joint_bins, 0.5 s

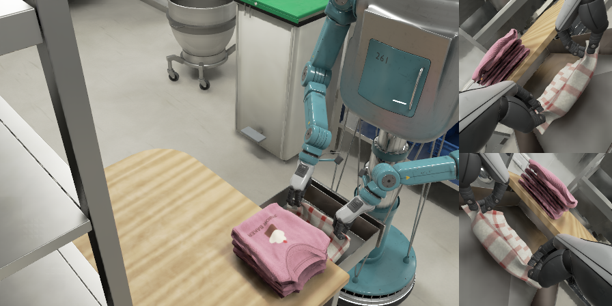R joints 10 13 -45 86 -11 -53 46, 399 -81 758, 0 0 -100, 99 14 0, 2, tips 13 41 123, 22 56 124, 4 60 125. L joints 10 18 -44 87 -4 -48 37, 402 100 757, 0 0 -100, -97 24 0, 0, tips 19 -41 123, 24 -56 125, 5 -56 125. Torso joints 416. Base. Camera 1332 577 1848, -54 -57 -62, -73 68 0

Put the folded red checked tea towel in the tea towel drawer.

127 127 123 118 141 126 127 0 128 128 128 128 128 128 128 128 128 126 126 125 118 140 125 124 0 128 128 128 128 128 128 128 128 128 128 128 128 128
